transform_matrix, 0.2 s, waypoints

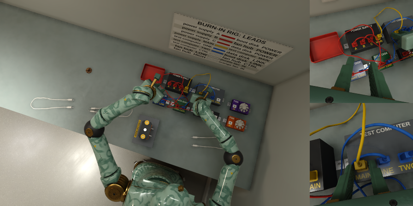R 738 -41 73, 57 -1 -82, -1 -100 0, 27. L 648 192 275, 49 -29 -82, -50 -87 0, 27. Base. Camera 382 144 1272, 18 5 -98, 31 -95 1
right matrix: 0.818 -0.012 0.575 0.738 -0.008 -1.000 -0.010 -0.041 0.575 0.004 -0.818 0.073; gripper: 0.027
left matrix: 0.713 -0.501 0.490 0.648 -0.411 -0.865 -0.287 0.192 0.568 0.003 -0.823 0.275; gripper: 0.027
base: 0.000 0.000 0.000

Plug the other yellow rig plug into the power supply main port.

right matrix: 0.816 -0.012 0.577 0.729 -0.009 -1.000 -0.009 -0.041 0.577 0.002 -0.817 0.090
left matrix: 0.713 -0.501 0.490 0.648 -0.411 -0.865 -0.287 0.192 0.568 0.003 -0.823 0.274
